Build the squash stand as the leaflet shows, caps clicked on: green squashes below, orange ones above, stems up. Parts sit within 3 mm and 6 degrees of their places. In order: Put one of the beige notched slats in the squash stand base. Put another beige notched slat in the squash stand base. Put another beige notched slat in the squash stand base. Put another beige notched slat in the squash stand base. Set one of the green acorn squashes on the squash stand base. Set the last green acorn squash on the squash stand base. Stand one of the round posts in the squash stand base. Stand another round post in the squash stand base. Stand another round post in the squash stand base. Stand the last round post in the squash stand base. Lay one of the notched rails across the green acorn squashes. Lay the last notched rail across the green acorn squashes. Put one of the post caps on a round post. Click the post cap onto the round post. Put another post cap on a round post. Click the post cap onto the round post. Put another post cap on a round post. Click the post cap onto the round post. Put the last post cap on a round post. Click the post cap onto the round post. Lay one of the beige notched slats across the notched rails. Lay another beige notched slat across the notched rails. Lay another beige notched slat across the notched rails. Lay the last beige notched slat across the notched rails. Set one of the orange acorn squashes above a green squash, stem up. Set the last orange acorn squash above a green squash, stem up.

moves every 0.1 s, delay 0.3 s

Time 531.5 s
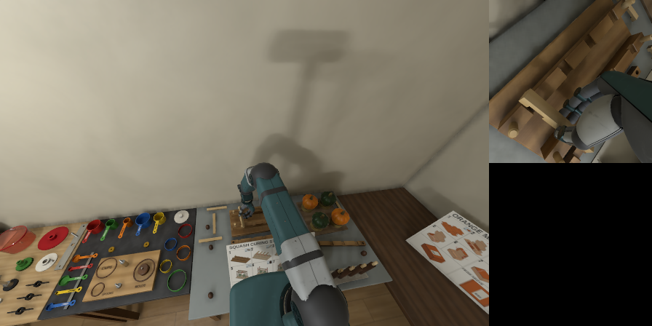C543 R496737381445580476582557502012t515533624i524558625m506561625e516604342

R500501500500501500500
R501504500
R501507500
R501507501
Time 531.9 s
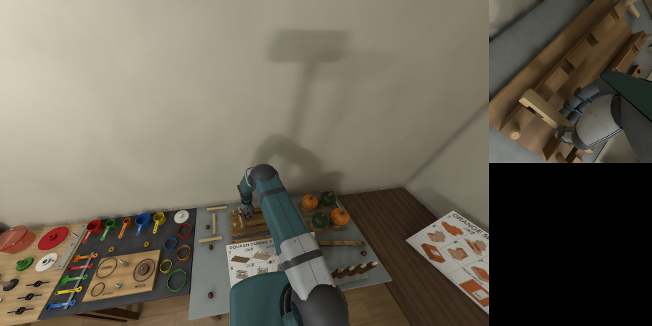C543 R496737381445580477582557501012t515533624i524558625m506561625e516605342

R500505501
R500503500
R500502501
R500501500
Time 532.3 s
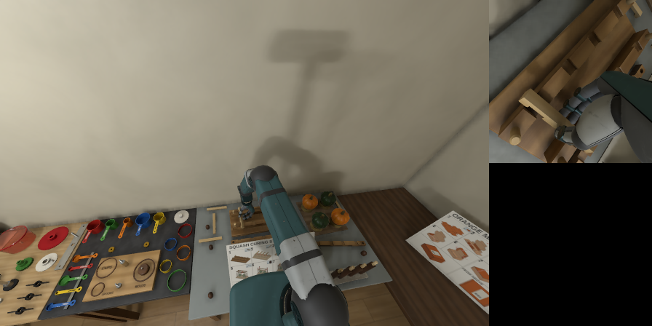C543 R496740381445580477582557501012t515533624i524558625m506561625e516607342

R501500498
R500500498
R500501500
hold
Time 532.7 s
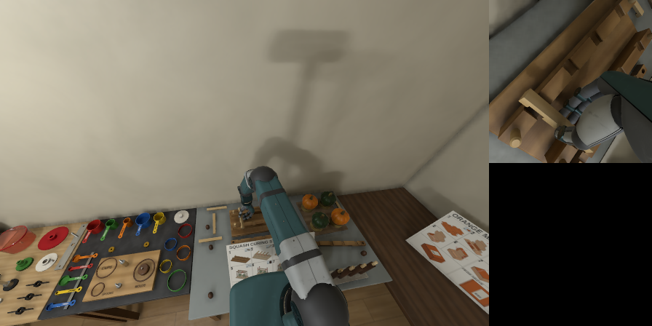C543 R496741381445580477582557501012t515533624i524558625m506561625e516608342

hold
hold
R500501500
R500502500t501507498i499496499m500498499
Rt500502500i500499500m500499500
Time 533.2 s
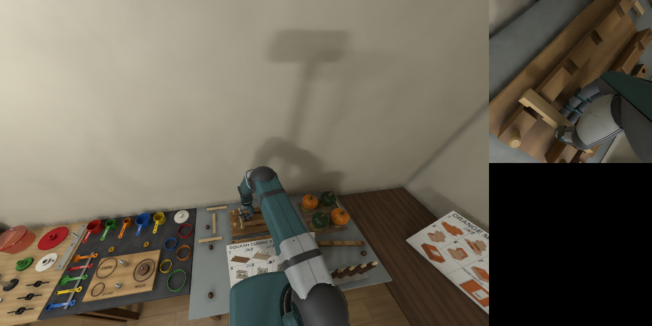C543 R496741381445580477582557501012t515532624i524558625m506561625e516608342

Rt500499500i500501500m500501500
Rt500497500i500503500m500504500
Rt500496500i500506500m500506500
Rt500495499i500509500m500506500
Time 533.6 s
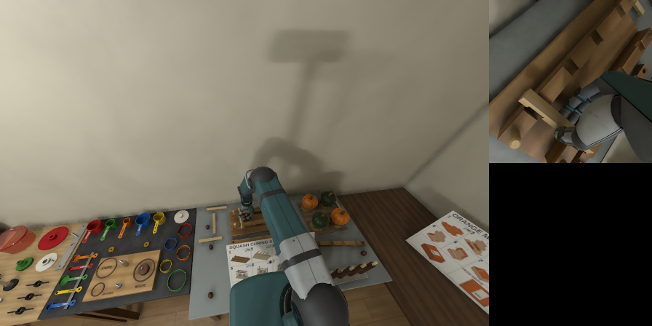C543 R496741381445580477582557501013t515532624i524558625m506561625e516608342

Rt500496500i500507500m500504501
Rt500498500
Ri500501500
R499500500
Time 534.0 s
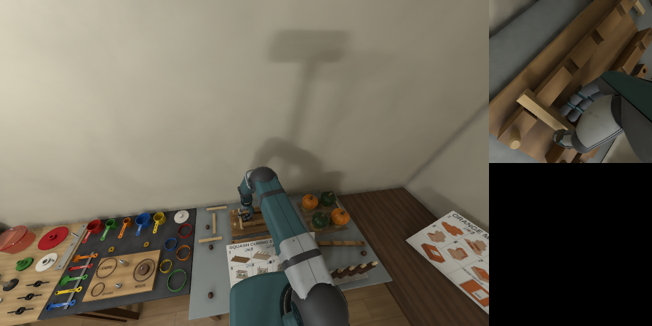C543 R496741381445580477582557501025t515527624i524566625m506567625e516608342

R498500500
R497501499500499500500
R496501499
R496501500500499500500
R496501500500499500500
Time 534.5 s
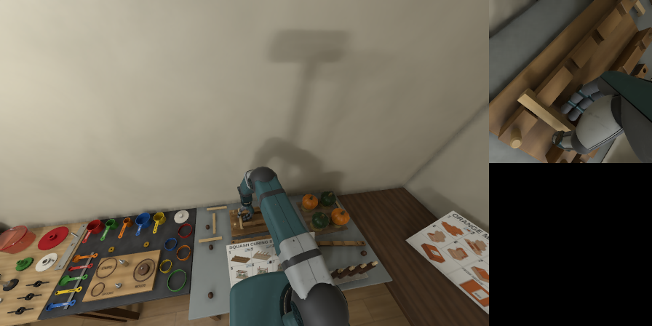C543 R496741381445580477582557501028t515525625i524568625m506568625e516609342

R497501499
R497500499500499500500
hold
hold
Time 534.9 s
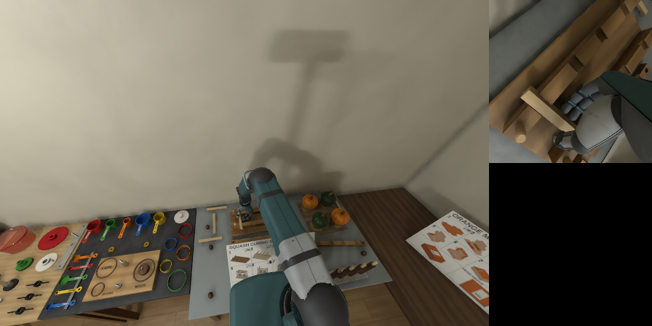C543 R494742381445580476582557502028t515525625i524568625m506568626e514609342

R502500500500501500500
R505500501
hold
R502499500
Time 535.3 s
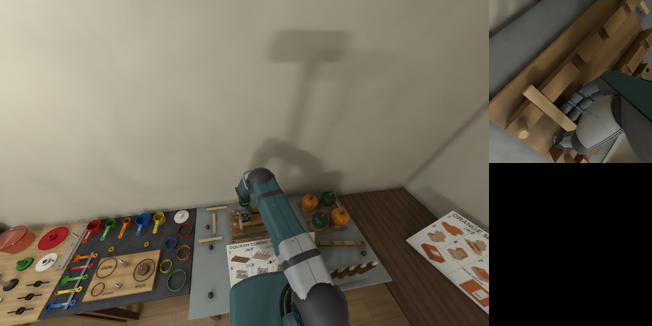C543 R493742381445580475582557503028t515525625i524568625m506568626e514609342

hold
hold
R501495500
R501489500
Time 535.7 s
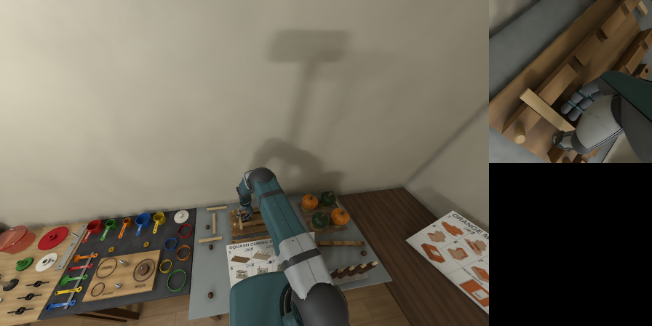C543 R494742381445580476582557502028t515525625i524568625m506568626e515609342

R501481500
R500476500
R499477500501497501500
R497483499502493502500
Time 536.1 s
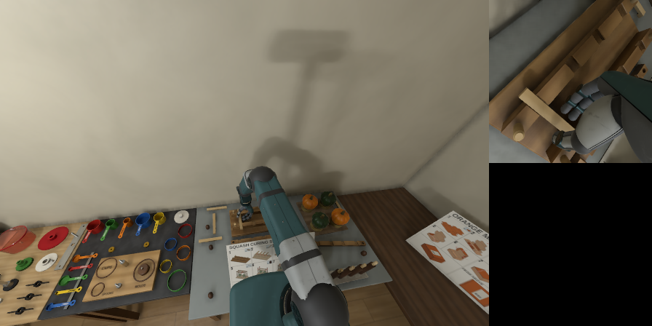C543 R495740381445580476582557502028t515525625i524568625m506568626e515607342

R494488497504488503500
R492491496506485504500t500499500i500501500m500501500
R491494495506484504500
R489496494506483503500t500498500i500502500m500502500
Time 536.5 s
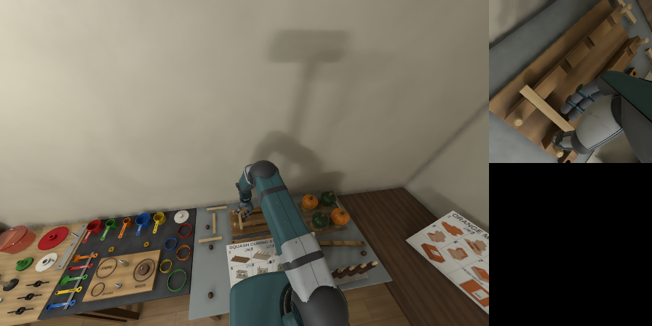C543 R494731381445580475581558507028t515525625i524568625m506568626e515599340

R488498494506483503500
R488500493506483503500t500498500i500502500m500502500
R487501493507483503500
R486502493507483502500t500498500i500502500m500502500
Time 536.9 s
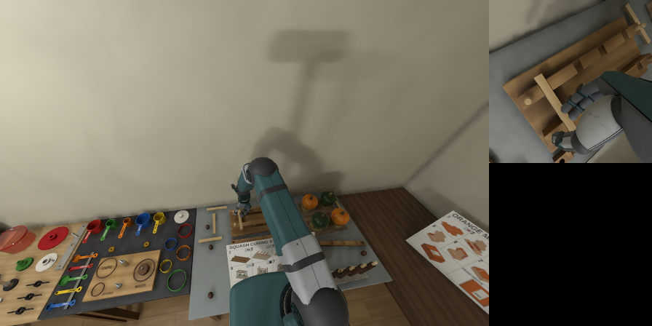C543 R490728378447579469574561530030t515524624i524569625m506569626e513594338

R486503492506483502500
R485504492506483502500t501498500i500502500m500502500
R485504492507483502500
R485504491507483501500t500498500i500502500m500502500
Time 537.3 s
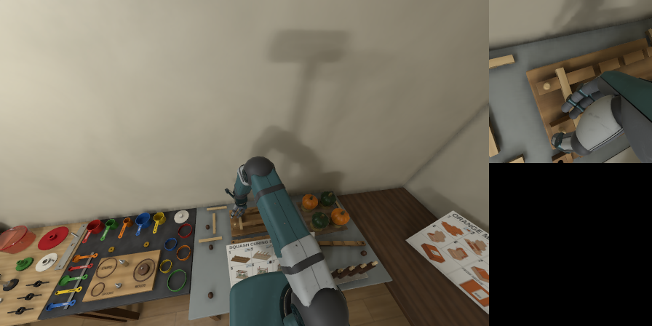C543 R485728375453580464561559553034t515523624i524571625m506571626e510592336

R484505491506483501500t500498500
R484506491506483501500t500497500i500502500m500502500
R484506491507483501500
R484506491507483501500t500497500i500503500m500502500
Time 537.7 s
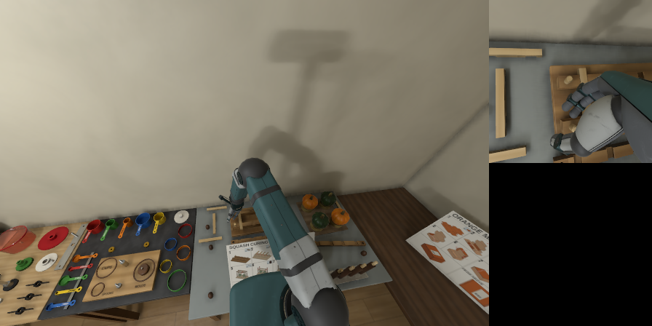C543 R479730372461583461543554572038t515521624i524573625m506573626e506592334

R484506490507483501500t500498500i500502500
R484507490507483500500m500502500
R483507490507483500500
R483507491508483500500
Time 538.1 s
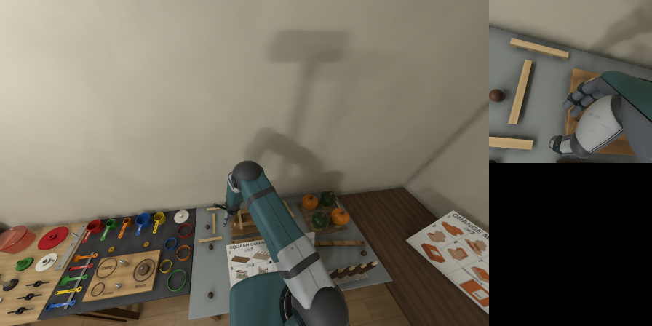C543 R473733368470587460523547585043t515518624i524575625m506575626e502593333

R483507491508484500500
R484507490508484500500
R484508489508483500500
R484508489508483500500
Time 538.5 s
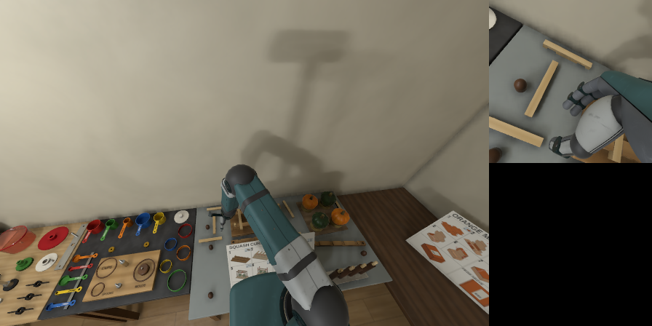C543 R466736364480591463500538593045t515517624i524577625m507577626e497595331

R484508490508484500500
R485508490509484500500
R485508490509484500500
R486507490509484499500
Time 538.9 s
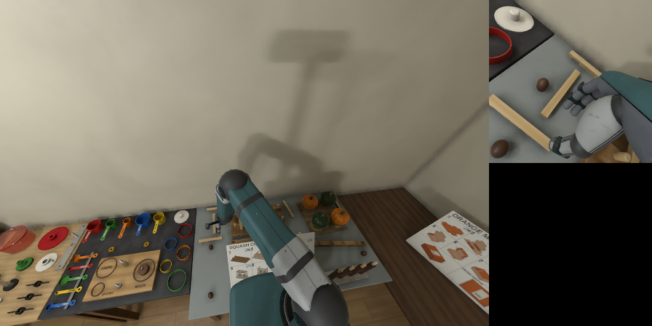C543 R460739361489595470476527593045t515517624i524577625m507577626e492598328

R486508490509484499500
R487508491510485499500
R488508491510485499500
R489507492510486499500
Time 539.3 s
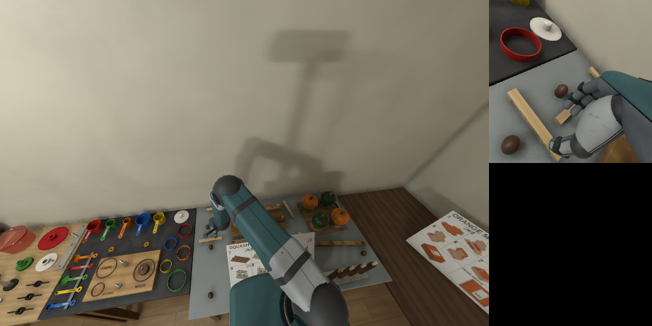C543 R455742358495598479458517589045t515517624i524577625m507577626e487602326

R490507493508489500500
R493507495505493500500
R496504497502496500500
hold
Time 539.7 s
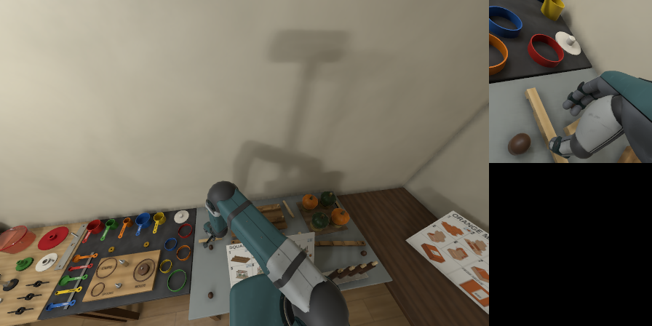C543 R449746354500600495436504577045t515517624i524577625m507577626e483606324

R500500499500500500500
hold
R500501500
R499508500
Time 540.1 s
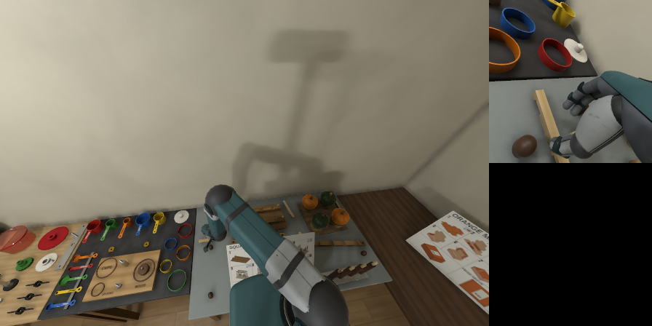C543 R447748353501600499431501572045t515517624i524577625m507577626e481609323

R499514500
R500517500
R500516500
R500510500
hold
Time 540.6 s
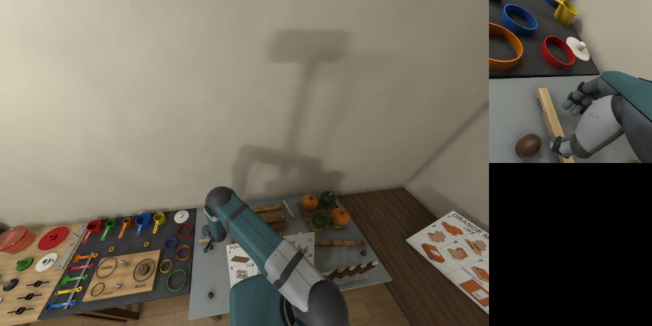C543 R447751353501600499431501573045t515517624i524577625m507577626e481612323

hold
Rt500506500i500495500m500495500
hold
Ri500495500m500494500
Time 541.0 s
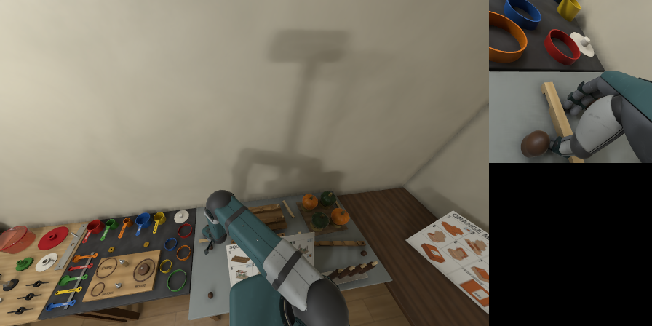C543 R447756353500600499431501573045t515517624i524577625m506577625e481616323

Rt500505500i500495500m500495500
Rt500504500i500495500m500495500
Rt500504500i500495500m500494500
Rt500505500i500495500m500494500
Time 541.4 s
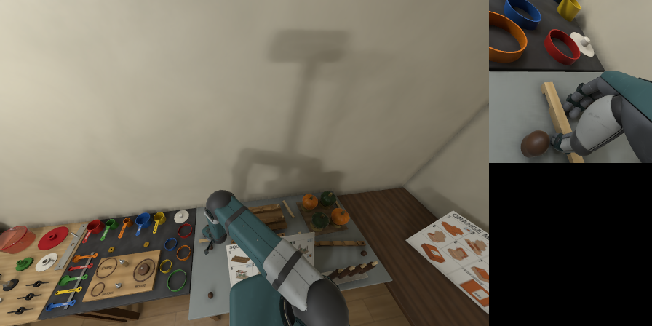C543 R447756353500600499431501573034t515522624i524571625m506571626e481616323

Rt500505500i500495500m500494500
Rt500505500i500495500m500494500
Rt500505500i500494500m500494500
Rt500505500i500494500m500494500
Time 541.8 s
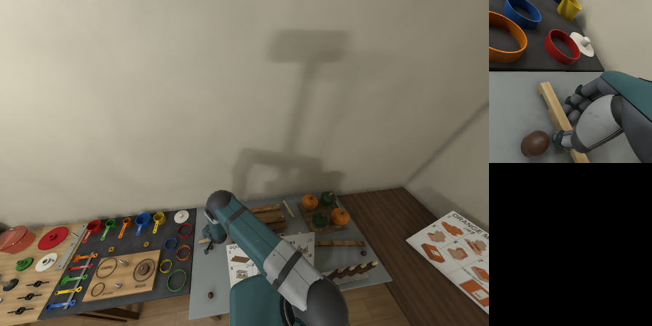C543 R447756353500600499431501573024t515526625i524566625m506565626e481616323

Rt500500499i499500500m500494500
Rt500504499i499498499m500498499
Rt501508498i499496499m500498498
Rt501513497i499494498m500497497
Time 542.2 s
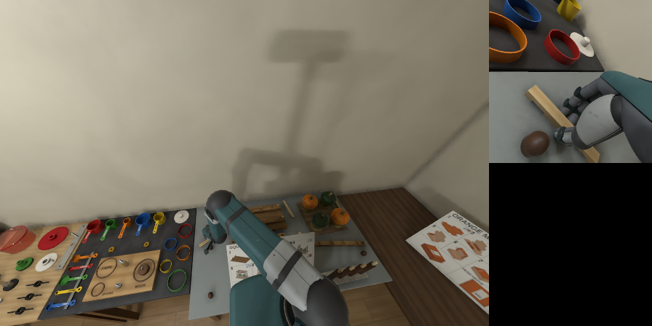C543 R447755353500600499431501573014t515531625i525560626m507558626e481616323

Rm499495497
Rt501512497i499494498
hold
hold
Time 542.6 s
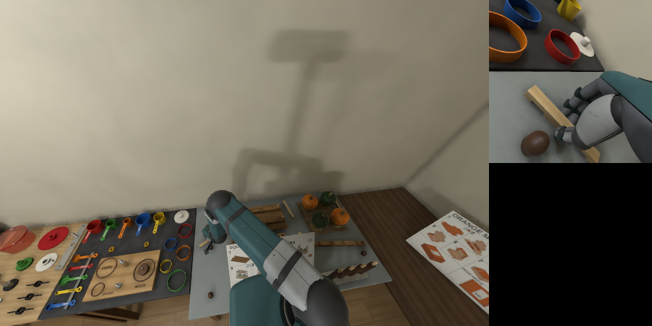C543 R447756353500600499431501573012t515532625i524560626m507558625e481616323

R500494500
R500487500
R502475501499502500500
R504466502497504500500
R508463504494509501500
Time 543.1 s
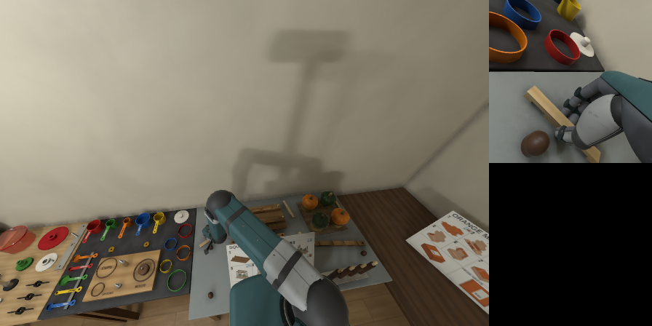C543 R447755353500600499431501573012t515532625i524560625m506558625e481615323

R512464507492514502500
R516470509491516502500
R518477509491516502500
R519482510491516501500
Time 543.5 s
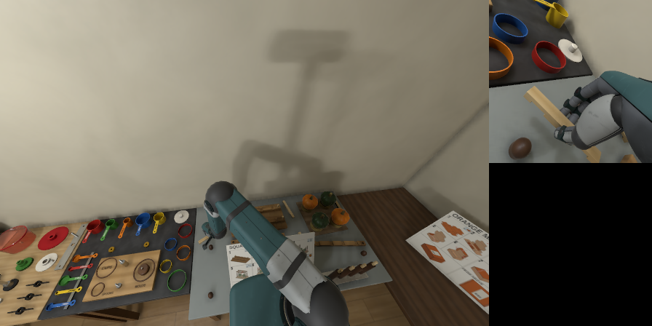C543 R448742354499600495436503577012t515532625i524560625m506558625e483603323

R521485511491517501500
R522488511492517502500
R523491511492517502500
R524493512492517502500
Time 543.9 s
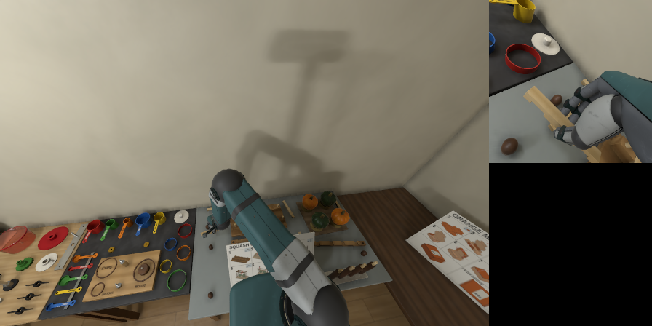C543 R455731357493598483456512589012t515532625i524560625m506558625e489592324

R524495512493517502500
R525496512493517502500
R526497511493517501500
R525498511493517501500
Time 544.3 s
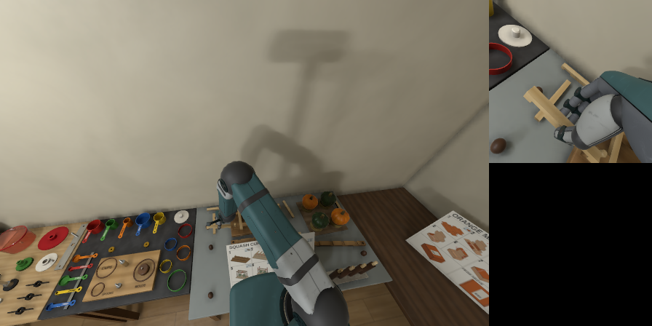C543 R464727361485595474479522595012t515532625i524560625m506558625e496587327

R525498512494518502500
R526499512494518502500
R526500511494517501500
R526501512494517501500
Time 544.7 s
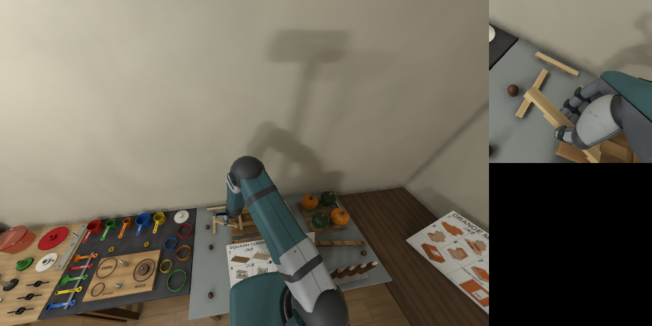C543 R474726365475592470503532595012t515532625i524560625m506558625e502585330

R526502512494518501500
R526503511495518502500
R526503511495518501500
R526503510494518501500
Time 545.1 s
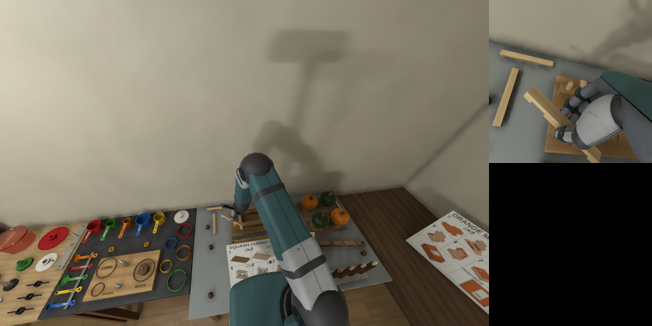C543 R482725369466589469523539589012t515532625i524560625m506558625e509585333

R525504510494518501500
R525505510495518501500
R525506510495517501500
R525506510495518501500
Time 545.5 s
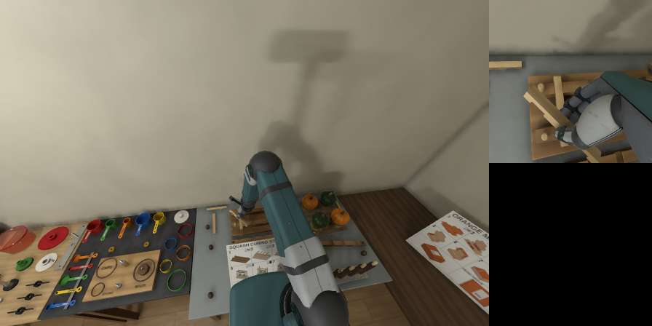C543 R494727374455585473547548574012t515532625i524560625m506558625e516586336

R523506510495518501500
R523508509495518501500
R521509508495517501500
R519510507495517501500
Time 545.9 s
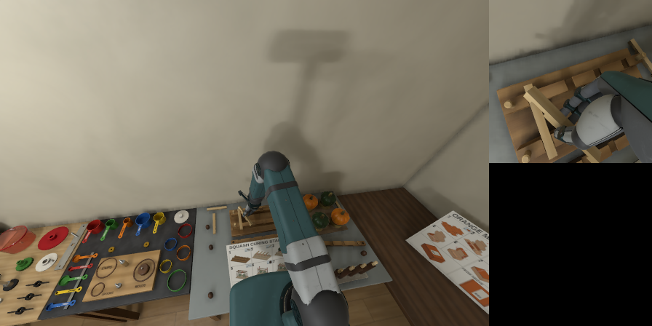C543 R503729379447583480563554556012t515532625i524560625m506558625e522588339

R517511506495516500500
R513513505496511500500
R509514503498506500500
R504509502
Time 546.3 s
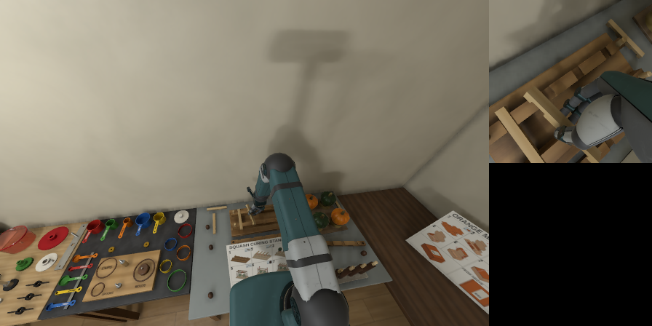C543 R511732382443581487573558536012t515532625i524560625m506558625e527593341

Ri499493498m500495499
hold
hold
R500504500501501500500
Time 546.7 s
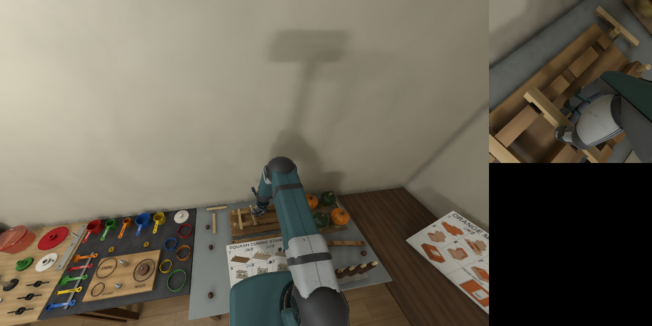C543 R516737384441580491577559522012t515532625i524560625m506558625e530598343

R500508499
R500508499
R500505500500501500500
R500502499
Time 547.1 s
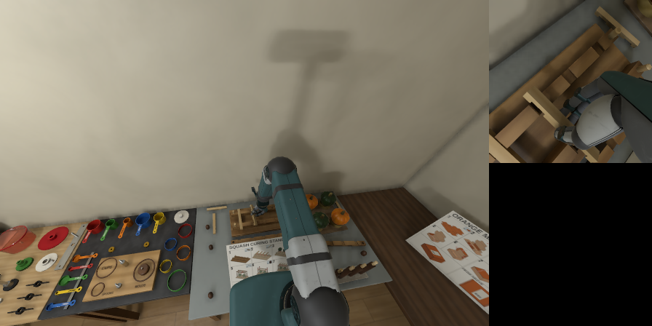C543 R516738384441580492577559522012t515532625i524559626m506558626e530598343

hold
R500501500
R500501502
R500501501
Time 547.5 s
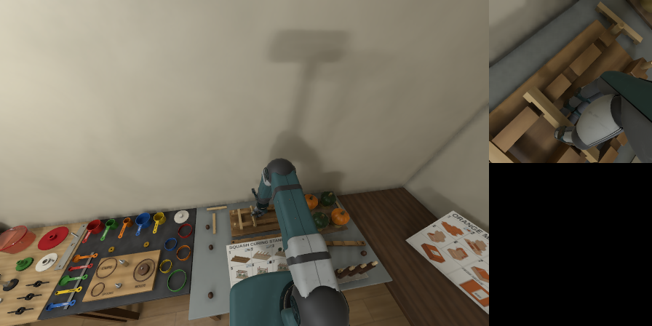C543 R516741384440580493577559522012t515532625i524559626m506558626e530600344

R500501500
R500501499
hold
hold
